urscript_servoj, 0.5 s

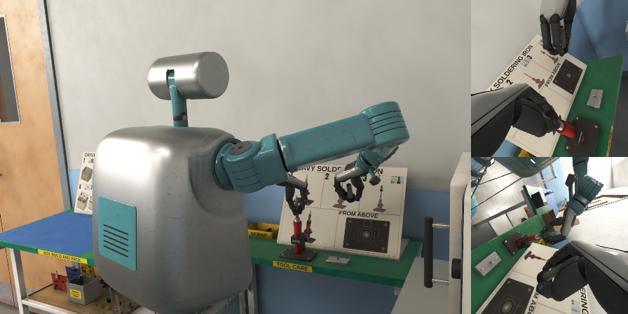R joints 121 50 -128 93 -25 39 72, 544 -190 211, 44 19 -88, -24 97 8, 21, tips 15 26 125, 22 63 126, 4 61 125. L joints 84 14 -87 108 39 -86 80, 472 -38 158, 5 -1 -100, -97 24 -5, 2, tips 15 -39 124, 21 -51 124, 4 -59 126. Torso joints 317. Base. Camera -626 -941 586, 67 72 -17, 72 -69 -7
servoj([2.1090, 0.8640, -2.2410, 1.6165, -0.4444, 0.6847, 1.2535]) # right
rq_move(199) # right
set_thumb([0.015, 0.026, 0.125]) # right
set_index([0.022, 0.063, 0.126]) # right
set_middle([0.004, 0.061, 0.125]) # right
servoj([1.4732, 0.2402, -1.5162, 1.8909, 0.6857, -1.5089, 1.3933]) # left
rq_move(251) # left
set_thumb([0.015, -0.039, 0.124]) # left
set_index([0.021, -0.051, 0.124]) # left
set_middle([0.004, -0.059, 0.126]) # left
set_torso([0.317])
set_base([0.000, 0.000, 0.0000])

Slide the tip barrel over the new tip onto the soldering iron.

servoj([2.1386, 0.7968, -2.2463, 1.5816, -0.4426, 0.7683, 1.2913]) # right
rq_move(239) # right
set_thumb([0.017, 0.034, 0.123]) # right
set_index([0.021, 0.055, 0.123]) # right
set_middle([0.004, 0.060, 0.124]) # right
servoj([1.5307, 0.2396, -1.4865, 1.9051, 0.7524, -1.5377, 1.3879]) # left
rq_move(180) # left
set_thumb([0.015, -0.027, 0.125]) # left
set_index([0.021, -0.068, 0.125]) # left
set_middle([0.004, -0.070, 0.125]) # left
set_base([0.000, 0.000, -0.0002])
